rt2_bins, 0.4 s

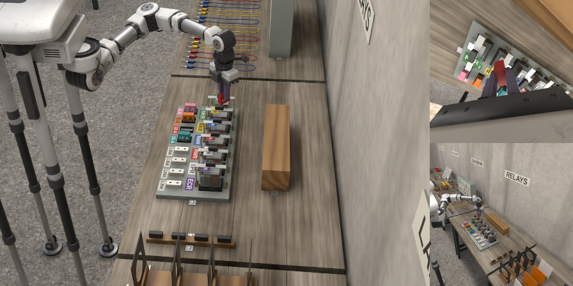R 711 105 168, 0 0 -100, 71 -71 0, 19. Base. Camera 854 -1577 1312, -8 77 -63, 100 10 -1

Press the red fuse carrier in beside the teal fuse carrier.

0 88 119 127 127 128 71 255 128 128 128
